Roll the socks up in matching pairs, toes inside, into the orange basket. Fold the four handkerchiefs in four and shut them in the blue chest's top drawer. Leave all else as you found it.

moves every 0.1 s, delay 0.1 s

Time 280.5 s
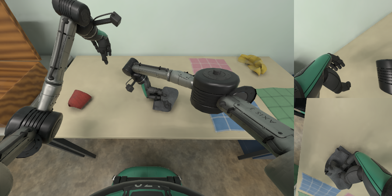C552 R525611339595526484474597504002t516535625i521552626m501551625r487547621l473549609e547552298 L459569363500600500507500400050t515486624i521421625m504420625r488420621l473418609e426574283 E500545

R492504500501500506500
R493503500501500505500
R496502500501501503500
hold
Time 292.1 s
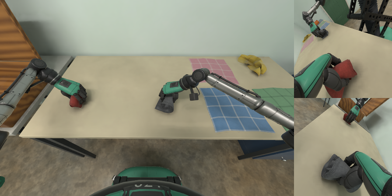C552 R531619338500600500403500524021t516524624i522560626m504560625r487556622l473556609e609567271 L411620339500600500402500519020t515474624i521439625m504438625r487443622l472442609e400569267 E500545

Rm500498500l500499500 Li500502500
Rl500499500
Lr500502499
Rr501498500l500499500 Ll500501500
hold
Rt499504500
hold
Ri499496499m500498499r500498499
Rr500497499l500499500 Lr501502500
Ri500496499
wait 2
Rm501498500
Lm500501501
Rt500506499
Ri499496499l500499500 Lm500501500
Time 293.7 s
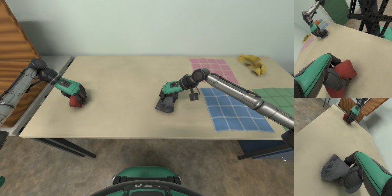C552 R531619338500600500403500524021t515523625i522559626m504558626r487553622l472553609e609567271 L411620339500600500402500519021t516475624i521439626m504438625r488444622l472443609e400569267 E500545

Li500503500
Lm500501500l500501500
Lm500501500
Lt499496500m500502500r500502500
hold
Li499503499r500503499l501501500
Rr500498500 Lt500495499i499504499m500502499r500503499l501502500
hold
Ll500501500
R500496500m500498499 L500496500
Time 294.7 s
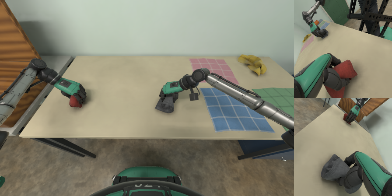C552 R531619338500600500403500524020t516523625i521559626m504558626r487552622l472552609e609567271 L411620339500600500402500519019t515475625i521441626m504441625r487446622l473446609e400569267 E500545

R500491500 L500491500
R500486501 L500487500
R499485501 L500485500
R499485501 L500485500
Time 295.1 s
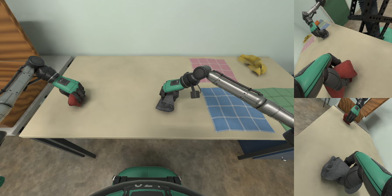C552 R531616338500600500403500524020t516523625i521559626m504558626r487552622l472552609e610566271 L411617339500600500402500519019t515475625i521441626m504441625r487446622l472446609e399569266 E500545

R500486500 L500486500
R500490500 L500490499
R500495500
hold
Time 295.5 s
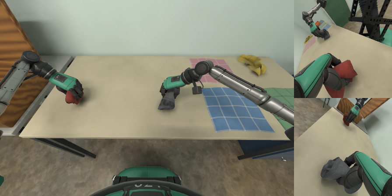C552 R531610338500600500403500524020t516524625i521559626m504558626r487552622l472552609e610564272 L411612339500600500402500519019t515475625i521441626m504441625r487446622l472446609e398567266 E500545

L500500500
hold
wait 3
R503490502500504500500 L508489502500494500500
R507480504500507500500r500500499l500502500 L515478503500489500500t500491499i500505499m500502500
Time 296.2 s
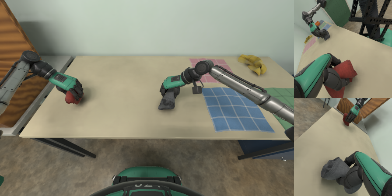C552 R531610338500600500403500524020t516524625i521559626m504558626r487552622l472552609e610564272 L411612339500600500402500519019t515475625i521441626m504441625r487446622l472446609e398567266 E500545

R509475505500509500500t499508500i500499500m500501500r500504499l500505500 L517473503501488500500t500490498i500505498
R509476505500509500500t500509500i500501500m500502500r501504499l500508500 L517473503501488500500i500505498r500502500
R509476505500509499500t500510499i500501499r501506499l500505500e507487500 L517474504500487500500m500502499l500501500
R509477506500509499500t500510498m500501499r501506500l500506500 L519476504500487499500t500493499i500505499r500503499
